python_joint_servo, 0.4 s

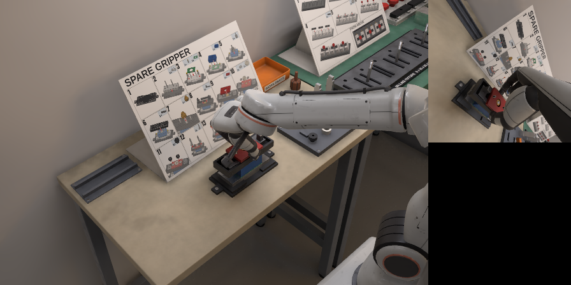R joints -26 -17 124 -60 61 21, 502 65 95, 2 -41 -91, 100 3 1, 32, tips 21 30 177, 21 104 178, 9 64 89, -15 61 79, -31 59 72. Torso joints 345. Base. Camera -168 690 942, 58 -46 -67, -65 -76 -4
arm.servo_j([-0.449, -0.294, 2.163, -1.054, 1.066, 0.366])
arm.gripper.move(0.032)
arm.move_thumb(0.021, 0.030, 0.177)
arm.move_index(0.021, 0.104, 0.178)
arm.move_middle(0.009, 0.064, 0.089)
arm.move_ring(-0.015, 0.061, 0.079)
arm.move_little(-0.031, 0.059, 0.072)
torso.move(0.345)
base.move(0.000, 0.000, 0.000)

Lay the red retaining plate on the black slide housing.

arm.servo_j([-0.448, -0.290, 2.171, -1.056, 1.055, 0.380])
arm.gripper.move(0.018)
arm.move_thumb(0.021, 0.032, 0.177)
arm.move_index(0.021, 0.103, 0.178)
arm.move_middle(0.009, 0.063, 0.089)
arm.move_ring(-0.015, 0.062, 0.079)
